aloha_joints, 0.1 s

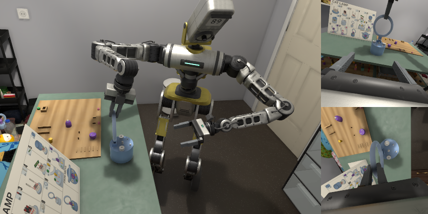R joints 104 42 -92 90 -94 104 22, 504 -259 238, 10 -24 -97, -38 89 -26, 14. L joints 56 54 -86 119 25 -2 -145, 419 13 129, 40 -89 -21, -91 -41 -1, 110. Torso joints 350. Base. Camera 1208 40 798, -82 -13 -56, -22 97 9
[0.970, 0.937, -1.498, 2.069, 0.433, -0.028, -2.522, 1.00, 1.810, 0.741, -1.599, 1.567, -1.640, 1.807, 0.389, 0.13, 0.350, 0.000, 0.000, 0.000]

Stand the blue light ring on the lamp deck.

[0.970, 0.937, -1.498, 2.069, 0.433, -0.028, -2.522, 1.00, 1.804, 0.740, -1.602, 1.569, -1.646, 1.803, 0.391, 0.00, 0.350, 0.000, 0.000, 0.000]
